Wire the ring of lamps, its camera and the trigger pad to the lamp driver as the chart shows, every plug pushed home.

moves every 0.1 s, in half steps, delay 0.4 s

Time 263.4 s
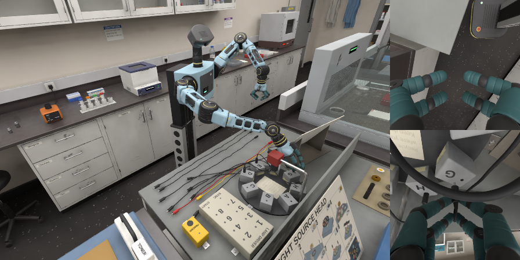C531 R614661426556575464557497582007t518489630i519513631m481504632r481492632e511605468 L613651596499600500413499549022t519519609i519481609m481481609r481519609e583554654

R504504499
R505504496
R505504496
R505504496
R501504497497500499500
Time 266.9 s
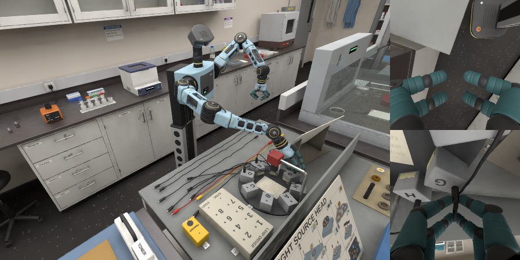C531 R617666428557574464557497582006t518490629i519512630m481503631r481493632e514607470 L613651596499600500413499549022t519519609i519481609m481481609r481519609e583554654

R494496502t500491502i500508501m500517500r500486500 L475420515503514501500
Rt500491502i500509501m500518501r500485501 L495432491503514501500
R494500502t500496501i500505501m500509501r500493501 L519448464503516501500
R491500505t500499500i500502500m500502500r500498500 L538460443501518502500
R484492510t500501500r500501500 L549472426501518502500e548498429
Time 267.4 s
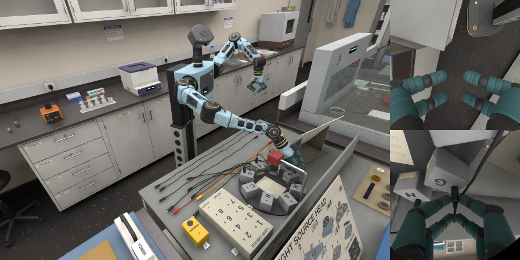C531 R616666428557574464557497582017t519483630i519516630m481513630r481486630e513607470 L607634602500600499417501556022t519519609i519481609m481481609r481519609e574555668

R479482513i500499500 L552480417500518500500e560518427
R474464515m500499500 L553496419499516498500e564534428
R470448518 L552514423497514499500e563542430
R467430522 L548536431497512499500e555544433
R466424531503498501500 L546554436497510499500e546540430
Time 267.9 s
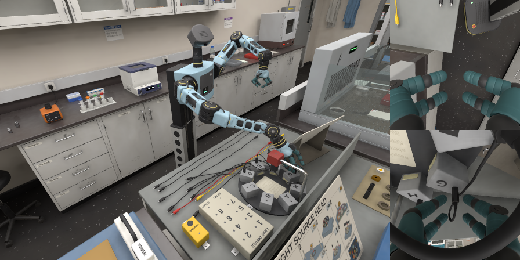C531 R615665429556574464557497582025t519479631i519521631m481521631r481479631e512606469 L614625592499600501425499566022t519519609i519481609m481481609r481519609e578552659

R468440555501490502500 L544570443
R471462584501480502500 L543580445497504497500
R474480604501474502500 L541586446497506497500e536566439
R476486610501472502500 L537582454e537584454
R476488611499472504500 L525556473e526568476
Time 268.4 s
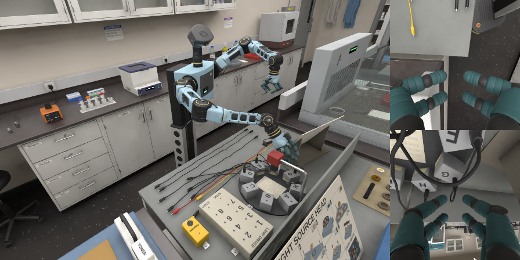C531 R608652434557574464556497583024t519480631i519520631m481520631r481480631e502600463 L626632575498600501432498573022t519519609i519481609m481481609r481519609e591560643

R477488613499472504500 L511528490
R475486614501472502500e488488496
R473486613501470502500
R475486612501470502500
R476488611501470504500
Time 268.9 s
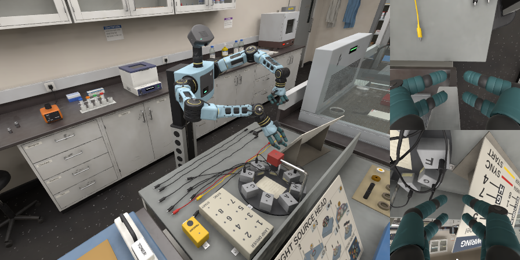C531 R603648456561575475539499592024t519480631i519520631m481520631r481480631e493597460 L634648564498600501434498575022t519519609i519481609m481481609r481519609e599574631

R476488611501472504500
R476488611501472502500
R476486611501472502500 L499498503
R475486612501470502500
R475486614499470503500e530488509
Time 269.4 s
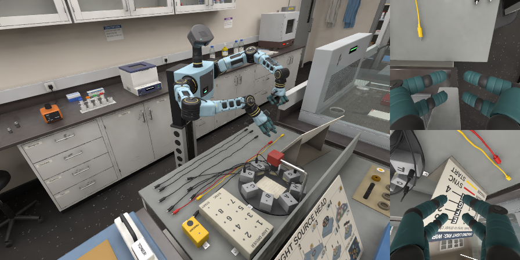C531 R597645482564576489518500598024t519480631i519520631m481520631r481480631e491595459 L634648564499600500434500575022t519519609i519481609m481481609r481519609e599575631

R475488612499472503500
R475488612499472503500
R476488605501472502500
R484490571501480502500
R491496535
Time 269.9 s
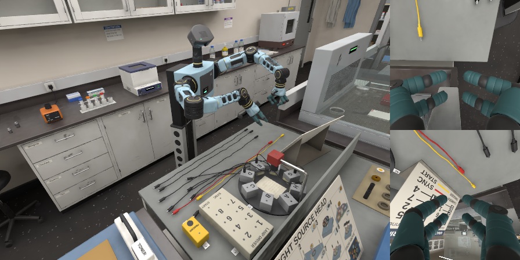C531 R591642507564577502496500600024t519480631i519520631m481520631r481480631e494594460 L634648564500600500434500575022t519519609i519481609m481481609r481519609e599575631

hold
hold
hold
hold
hold
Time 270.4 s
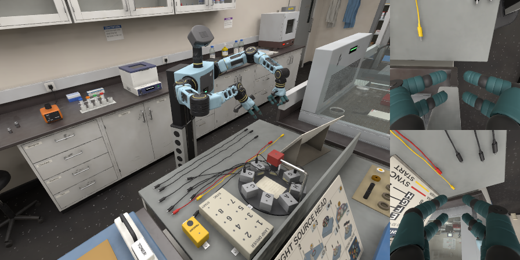C531 R588640524562578511482501598024t519480631i519520631m481520631r481480631e501593462 L634648565499600500434500575022t519519609i519481609m481481609r481519609e599575631

B499497500
B496488500
B492476500
B487464500
B484454500
B481447500
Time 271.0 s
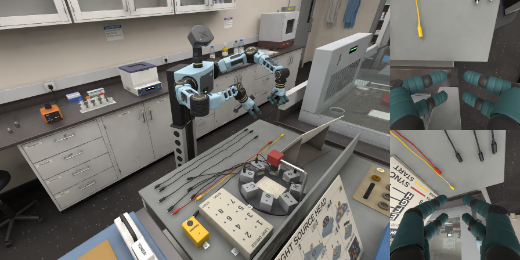C531 R587640524562578511481500598024t519480631i519520631m481520631r481480631e500593462 L634649564499600500434500575022t519519609i519481609m481481609r481519609e599575630

B480444500
B480443500
B481445500
B482450500
B485457500
